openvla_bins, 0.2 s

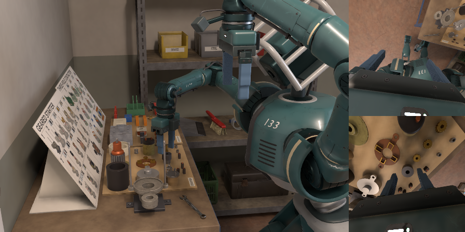R -30 114 1424, 0 95 32, 57 -26 78, 53. L 129 -64 848, 1 95 32, -14 -32 94, 110. Base. Camera 625, -1 -95 -32

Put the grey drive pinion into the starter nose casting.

129 134 131 128 130 127 123 128 128 128 128 128 128 255 128 128 128
